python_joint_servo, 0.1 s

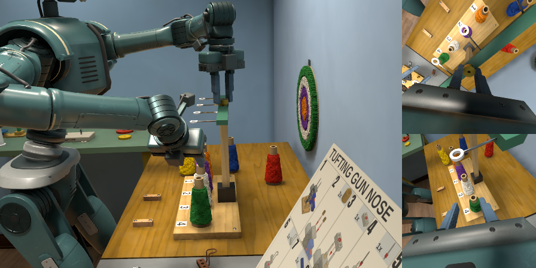R joints 63 82 -79 118 -58 47 -63, 385 -225 193, 15 73 -67, 98 -20 0, 48. L joints 97 4 -83 76 -85 99 -165, 468 -42 300, 0 0 -100, 84 54 0, 27. Torso joints 429. Base. Camera 469 -1127 494, -6 97 -26, 100 5 -5
right.servo_j([1.102, 1.433, -1.380, 2.052, -1.006, 0.827, -1.108])
right.gripper.move(0.048)
left.servo_j([1.684, 0.078, -1.450, 1.324, -1.490, 1.728, -2.886])
left.gripper.move(0.027)
torso.move(0.429)
base.move(0.000, 0.000, 0.000)

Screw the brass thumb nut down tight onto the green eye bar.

left.gripper.move(0.038)
